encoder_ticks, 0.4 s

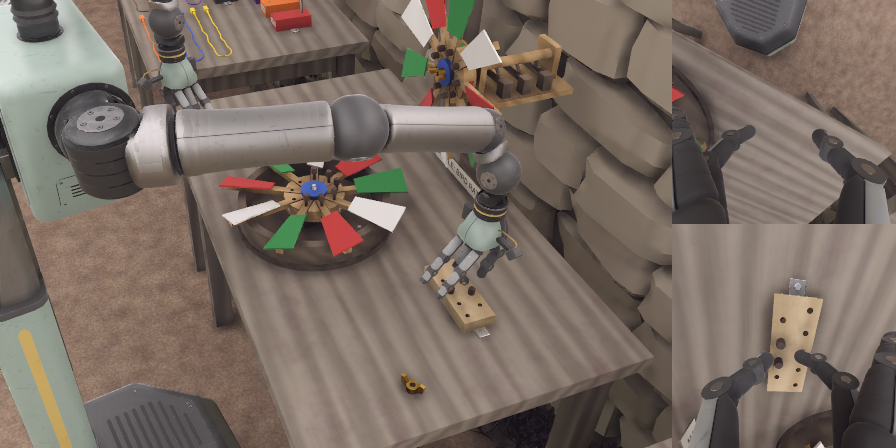R joints 95 26 -134 43 -67 34 -70, 659 -395 78, -7 1 -100, -100 -2 7, 23, tips 0 -21 145, 23 103 129, 0 20 147, -23 103 129. L joints 114 74 -119 135 -78 1 73, 362 321 142, 1 -6 -100, -24 97 -6, 65, tips 0 42 145, 23 -103 129, 0 -41 146, -23 -102 129. Torso joints 748. Base. Camera -103 -1148 1049, 40 66 -63, 86 -51 1
3131,2342,529,2536,1288,2438,1251,23,0,-21,145,23,103,129,0,20,147,-23,103,129,3343,2893,689,3589,1164,2062,2884,65,0,42,145,23,-103,129,0,-41,146,-23,-102,129,748,0,0,2048

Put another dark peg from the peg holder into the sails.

3127,2342,529,2534,1294,2433,1254,23,0,-21,146,23,102,129,0,20,147,-23,102,130,3344,2893,690,3589,1164,2063,2884,66,0,42,145,23,-103,129,0,-41,146,-23,-102,130,748,0,0,2048
